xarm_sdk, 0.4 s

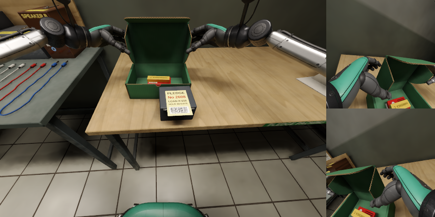R 718 -101 176, 10 87 -48, 99 -2 17, 85, tips 15 -2 125, 21 97 126, 4 97 125, -13 98 122, -27 95 107. L 717 138 171, 8 -86 -50, -99 0 -16, 86, tips 16 3 125, 21 -97 126, 4 -98 125, -13 -97 122, -28 -97 106. Base. Head 0 30. Camera 235 0 336, 65 0 -76, 0 -100 0
right.set_servo_cartesian([717.7, -100.8, 175.7, 161.1, -59.2, 105.1])
right.set_gripper_position(751)
right.move_thumb(15.1, -2.5, 125.1)
right.move_index(20.8, 97.4, 125.5)
right.move_middle(3.7, 97.2, 125.3)
right.move_ring(-12.8, 97.5, 122.1)
right.move_little(-27.2, 94.8, 107.0)
left.set_servo_cartesian([717.5, 138.5, 171.1, -162.4, -58.2, -105.2])
left.set_gripper_position(758)
left.move_thumb(15.8, 3.2, 124.9)
left.move_index(21.1, -97.2, 125.6)
left.move_middle(3.7, -97.6, 125.1)
left.move_ring(-12.6, -97.5, 122.1)
left.move_little(-27.7, -96.9, 106.2)
base.move(0.0, 0.0, 0.0)
head.move(0.0, 29.7)

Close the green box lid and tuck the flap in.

right.set_servo_cartesian([718.7, -124.2, 181.0, 154.8, -47.2, 112.6])
right.set_gripper_position(777)
right.move_thumb(14.6, -5.8, 124.1)
right.move_middle(3.8, 97.3, 125.6)
right.move_ring(-12.7, 97.7, 122.0)
right.move_little(-28.0, 97.7, 106.0)
left.set_servo_cartesian([718.9, 162.3, 176.4, -155.7, -46.4, -113.2])
left.set_gripper_position(759)
left.move_thumb(13.6, 2.8, 124.9)
left.move_index(21.0, -97.3, 125.6)
left.move_middle(3.7, -97.9, 125.1)
left.move_ring(-12.5, -97.7, 122.1)
left.move_little(-28.0, -97.9, 105.7)
